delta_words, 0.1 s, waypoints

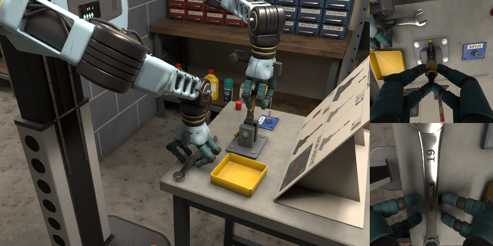R 17 580 768, 0 100 0, 89 0 -46, 29, tips 19 -22 109, 19 23 109, -19 23 109, -19 -23 109. L 191 432 834, 0 100 0, 56 0 83, 13, tips 19 15 130, 19 -14 131, -19 -5 127, -19 6 127. Base. Camera 575, -1 51 86, 100 1 0

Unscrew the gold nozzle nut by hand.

R right 0 cw 1 open 1t500499500i500501500m500501499r500500500 L right 3 away 5 ccw 16 close 13t500485494i500526487m500513493r500486492 B500499500
